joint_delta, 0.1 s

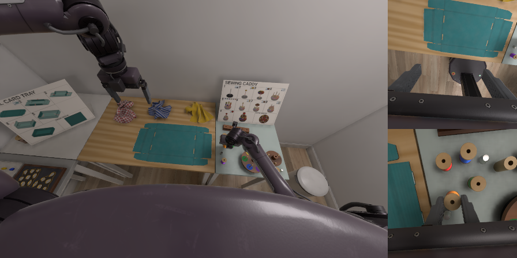R joints 4 20 -21 87 -32 -66 63, 484 -188 71, 26 -3 -96, -13 -99 0, 30. L joints 139 45 -131 109 -77 30 145, 463 250 463, 0 0 -100, 0 -100 0, 110. Torso joints 876. Base. Camera 125 4 822, 52 2 -85, 5 -100 0

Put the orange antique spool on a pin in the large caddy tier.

R455483596568457440531472 L500500500501500500500500 B500500500
